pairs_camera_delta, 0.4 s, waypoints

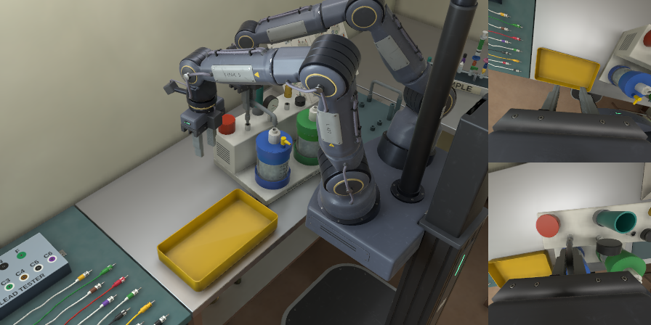R 14 -174 1515, 0 75 66, 76 -43 48, 11. L -95 -40 1244, 1 75 66, 56 -55 62, 39. Base. Camera 1121, 0 -75 -66

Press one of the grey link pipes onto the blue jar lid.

R: position x=+1 y=-1 z=+1 grip=-11 | L: position x=+0 y=+0 z=+0 | base forward=+0 left=+0 turn_left=+0.0
